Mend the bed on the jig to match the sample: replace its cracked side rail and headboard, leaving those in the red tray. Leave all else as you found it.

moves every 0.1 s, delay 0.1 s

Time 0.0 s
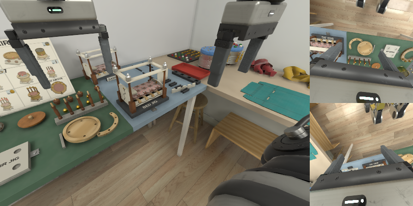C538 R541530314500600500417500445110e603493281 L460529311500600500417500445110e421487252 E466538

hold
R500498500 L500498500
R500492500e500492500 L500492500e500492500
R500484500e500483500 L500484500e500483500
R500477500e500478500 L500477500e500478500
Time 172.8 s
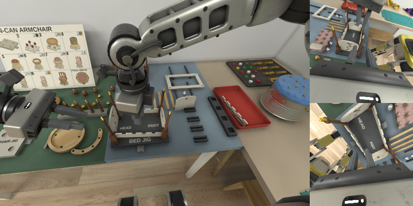C549 R484577306500600500537500593022e551500308 L450571298586550508509500400026e368530232 E494549

R467495511500549500500
R468497509500548500500
R472498506501545500500
R476499503501539500500
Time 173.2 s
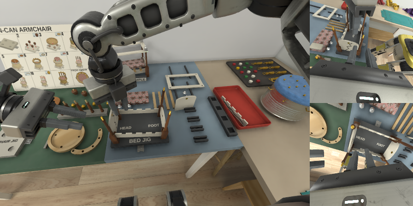C549 R471575310500600499585500553022e540499306 L450571298586550508509500400026e368530232 E494549

R483500501500528500500
R490500501500517500500
R496500501500508501500
hold
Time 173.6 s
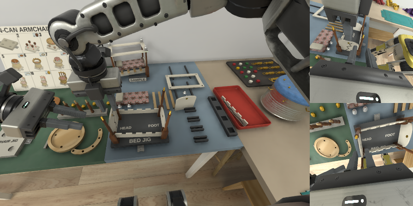C549 R463575311501600500599499511022e531499304 L450571298587550508509500400026e368530232 E494549

R501500500500500500500
hold
R500501500
R500505500
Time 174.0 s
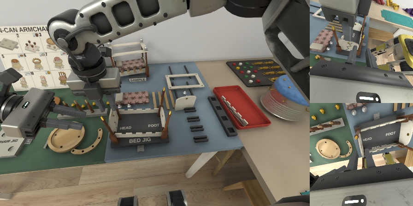C549 R463575311500600500600500509022e531499304 L450571298587550508509500400026e368530232 E494549

R500510500
R500517500500501500500
R500521500 L499500500
R500519500
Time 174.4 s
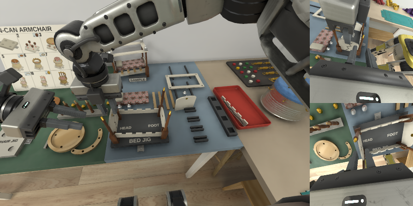C549 R463581311500600500600500508022e531501304 L450571298587550508509500400026e368530232 E494549

R500512500
R500506500500501500500
hold
R500500500
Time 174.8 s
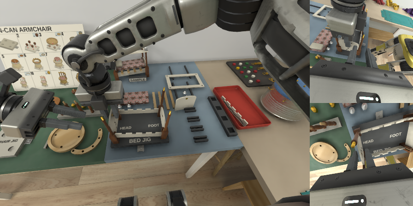C549 R463585311500600500600500507022e530504305 L450571298587550508509500400026e368530232 E494549

R500500500500500500478
hold
hold
hold
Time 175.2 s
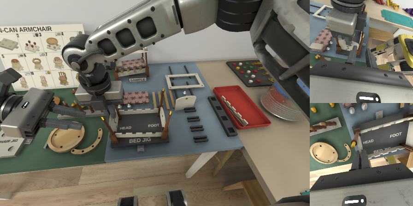C549 R463585311500600499600500507004e530504305 L450571298587550508509500400026e368530231 E494549

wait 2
R500493500
R500486500
R500478500
R502473500
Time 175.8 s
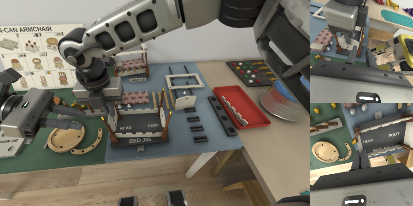C549 R463581311500600500600500507004e530502305 L450571298587550508509500400026e368530232 E494549

R511475502e513482496
R522480502500499500500e522483498
R531477504500497500500
R538471505500496500500
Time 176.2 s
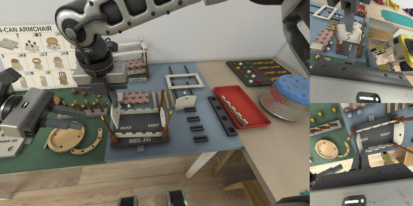C549 R469571312500600500600500508004e536495303 L450570298587549508509500400026e368530231 E494549

R540467505500494500500
R541466505500493499500
R542466506500492499500
R543469506500491498500
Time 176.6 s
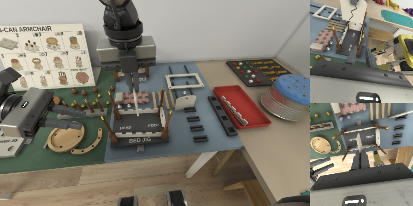C549 R487556314500600500598500517004e555488302 L450570298587549508509500400026e368530231 E494549

R543478506500489496500 L501500500499500501500
R543487508501486494500
R542495509503484493500
R540500509503484493500e525500492
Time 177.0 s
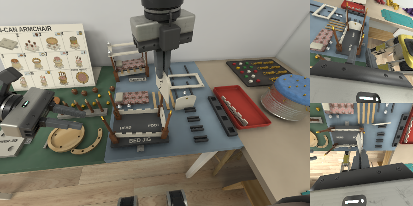C549 R506547317506600502593494535004e571486298 L450570298586550508509500400026e368530232 E494549

R538504510503485492500
R538507513504485493500
R538511515505484493500
R538513515505484493500
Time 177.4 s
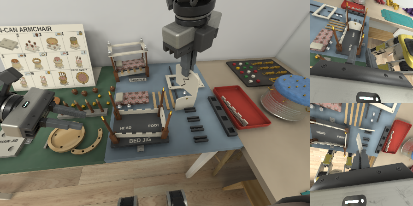C549 R523550322515598510581482556004e582488294 L450571298586550508509500400026e368530232 E494549

R537513516506485493500
R537513517507485494500
R537514518507485494500e527512487
R537514518507485494500e527513485
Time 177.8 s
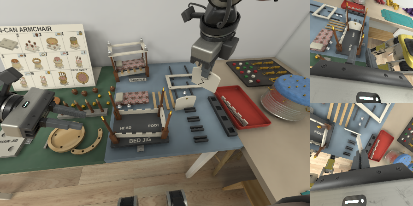C549 R540556329520595523564469571004e594494290 L450571298586550508509500400026e368530232 E494549

R536514517507484495500e528516483
R536514517507484495500
R536513517508485496500
R535514517508485496500
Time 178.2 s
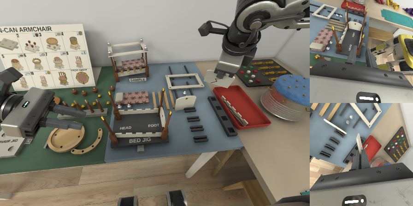C549 R556562336520590538542457579004e606501283 L450571298586550508509500400026e368530232 E494549

R535514517508484497500
R535513517508484497500e527535470
R535513517508485498500
R535514518509485498500
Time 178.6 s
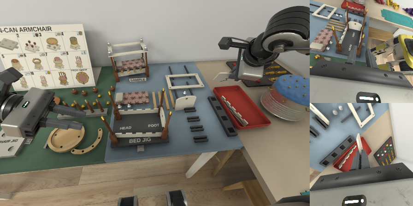C549 R571568343513584553521446581004e619514271 L450571298586550508509500400026e368530232 E494549

R534513518509484499500
R534513517509485499500
R532514515508486499500
R529517514507486500500
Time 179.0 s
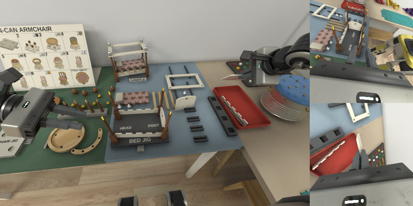C549 R587574351501576565502435576004e625525257 L450571298586550508509500400026e368530232 E494549

R522525510506490500500
R514531506504494500500
R506527503502497500500
R501518501
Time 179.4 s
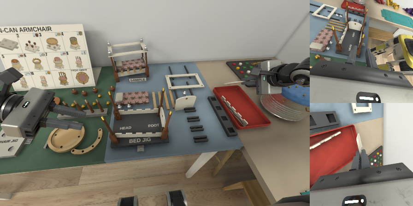C549 R595586354492571570492430571004e626529251 L450571298586550508509500400026e368530232 E494549

R499509500
R500503500
hold
hold
R500503500
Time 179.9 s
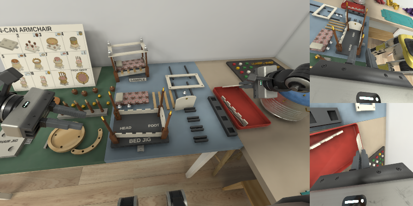C549 R595589355492571570492429570004e626529252 L450571298586550508509500400026e368530232 E494549

R500507500
R500513500
R500517500
R500514500
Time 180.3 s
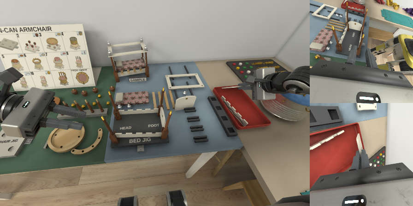C549 R595592355492571570492429570004e626529254 L450571298586550508509500400026e368530232 E494549

R500510499500499500540
R500505499500499500540
R500502500500500500540
R500500500500500500540
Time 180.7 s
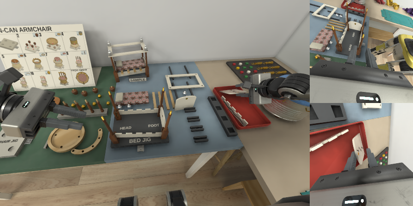C549 R595597354491571570492429570043e626529255 L450571298586550508509500400026e368530232 E494549

R500500500500500500540
R500499500500500500515
R500500500
hold
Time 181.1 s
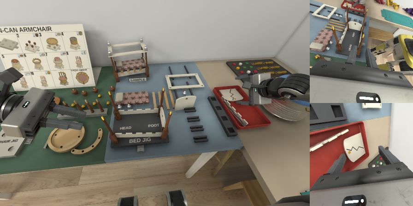C549 R595597355492571570492429570098e626529255 L450571298586550508509500400026e368530232 E494549

hold
R501497494
R500493489499500500487
R497483489496501499500
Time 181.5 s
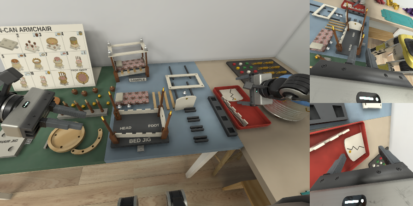C549 R596596353492571570492430570098e626529254 L450571298586550508509500400026e368530232 E494549

R492474491492501499479
R486464491488500499500
R479458489486499498489
R469463484485500498500
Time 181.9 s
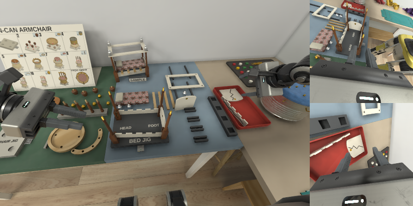C549 R591583349493580560491440579055e626529251 L450571298586550508509500400026e368530232 E494549

R460473479485500498494
R454482477486500498500
R451488476487501498494
R451491475488501499500
